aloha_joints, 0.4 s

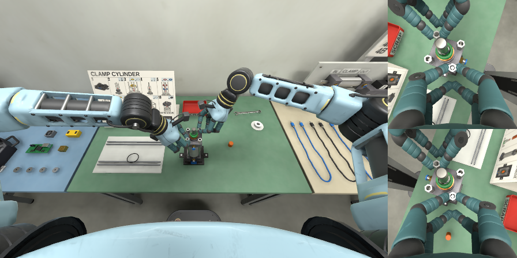R joints 86 40 -90 102 107 -70 39, 435 -43 192, -15 43 -89, 95 32 0, 7, tips 19 -11 130, 19 12 130, -19 5 129, -19 -5 129. L joints 102 49 -109 131 -96 51 -78, 377 41 190, 15 -43 -89, -95 -32 0, 7, tips 19 11 130, 19 -12 130, -19 -6 128, -19 5 128. Torso joints 782. Base. Head 0 54. Camera 126 0 622, 58 0 -81, 0 -100 0
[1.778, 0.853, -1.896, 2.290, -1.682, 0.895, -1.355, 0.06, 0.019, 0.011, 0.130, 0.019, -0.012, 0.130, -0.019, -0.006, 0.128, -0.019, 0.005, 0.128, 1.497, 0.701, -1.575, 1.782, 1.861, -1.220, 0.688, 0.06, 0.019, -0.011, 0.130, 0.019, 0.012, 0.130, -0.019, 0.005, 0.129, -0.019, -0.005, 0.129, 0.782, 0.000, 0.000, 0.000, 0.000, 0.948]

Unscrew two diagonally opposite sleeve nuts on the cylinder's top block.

[1.745, 0.548, -1.832, 2.396, -2.081, 1.343, 0.046, 0.00, 0.019, -0.003, 0.123, 0.019, 0.011, 0.119, -0.019, 0.011, 0.119, -0.019, -0.011, 0.119, 1.492, 0.306, -1.549, 1.249, 1.952, -1.683, -0.283, 0.00, 0.019, 0.003, 0.124, 0.019, -0.010, 0.119, -0.019, -0.012, 0.119, -0.019, 0.012, 0.119, 0.782, 0.000, 0.000, 0.000, 0.000, 0.947]
